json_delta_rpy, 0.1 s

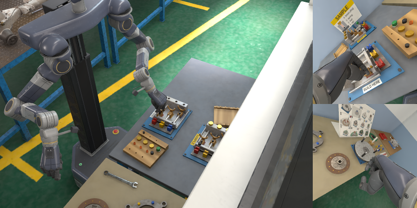R 352 -522 223, 1 0 -100, 67 -75 0, 10, tips 18 29 106, 18 65 108, 6 43 74, -10 40 66, -21 39 59. L 377 124 58, 1 0 -100, -100 -7 -1, 0, tips 8 -50 120, 19 -36 119, 7 -44 65, -10 -43 57, -22 -41 52. Base. Camera 1123 -849 1358, -43 55 -71, 80 60 -2

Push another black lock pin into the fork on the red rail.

{"right": {"position": {"x": -0.4, "y": 0.0, "z": 0.2}}, "left": {"position": {"x": -0.9, "y": -1.9, "z": 5.6}, "rotation": {"roll": -0.1, "pitch": -0.3, "yaw": -0.1}, "index": {"index_x": -1.1, "index_y": -0.3, "index_z": 0.8}, "little": {"little_x": -0.4, "little_y": -0.9, "little_z": -0.7}}}
